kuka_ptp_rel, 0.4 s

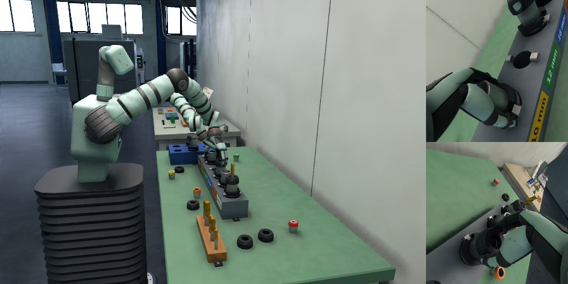R joints 133 16 -136 81 149 -86 167, 527 -83 142, -1 3 -100, 17 -98 -3, 43, tips 12 10 105, 20 66 105, 5 65 105. L joints 98 58 -102 109 67 -44 74, 528 106 88, 0 0 -100, -85 52 0, 55, tips 12 -3 105, 20 -70 105, 5 -71 105. Torso joints 222. Camera 239 -1313 576, 19 95 -26, 98 -20 1

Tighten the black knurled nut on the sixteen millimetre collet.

R: PTP_REL {A1 -1.50, A2 13.82, A3 6.98, A4 14.07, A5 -26.76, A6 16.41, A7 -23.25}
R: GRIP(48.7)
R: SET_thumb({thumb_x -1.6, thumb_y -17.0, thumb_z 2.0})
R: SET_index({index_x 0.5, index_y 10.0, index_z 0.9})
R: SET_middle({middle_x -0.2, middle_y 10.4, middle_z 1.5})
L: PTP_REL {A1 2.03, A2 0.83, A3 0.12, A4 0.85, A5 2.86, A6 -0.77, A7 -0.97}
L: GRIP(59.9)
L: SET_thumb({thumb_x -1.6, thumb_y 27.9, thumb_z 2.9})
L: SET_index({index_x 1.5, index_y -16.5, index_z 1.6})
L: SET_middle({middle_x -0.6, middle_y -15.9, middle_z 3.2})
